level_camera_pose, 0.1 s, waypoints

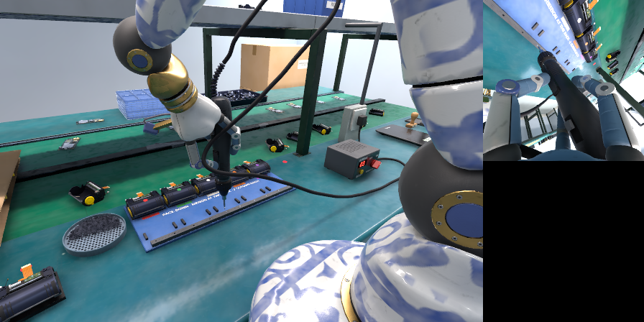R -38 223 496, 38 81 45, 40 -58 71, 36, tips 0 -32 145, 18 12 148, -22 11 148. Base. Camera 399, 1 44 90, 100 -3 0
R491556374538581545540442571036t500500500i500500500m500500500 B500500500

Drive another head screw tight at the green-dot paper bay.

R491556374538581545540442571020t500509498i484489491m519491491 B501500500
